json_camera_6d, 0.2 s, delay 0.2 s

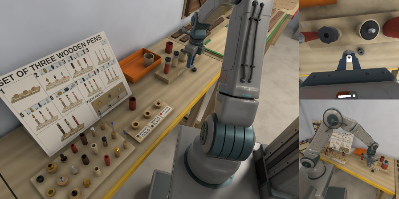R 208 -185 957, -5 68 74, 64 -55 55, 17. Base. Camera 1495, 5 -68 -73
{"arm": {"position": [0.208, -0.185, 0.957], "rotation": [-0.770, -0.495, 0.403, 0.636, -0.546, 0.545], "gripper": 0.017}, "base": [0.000, 0.000, 0.000]}

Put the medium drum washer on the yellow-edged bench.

{"arm": {"position": [0.209, -0.145, 0.988], "rotation": [-0.769, -0.495, 0.404, 0.637, -0.545, 0.545], "gripper": 0.000}, "base": [0.000, 0.000, 0.000]}
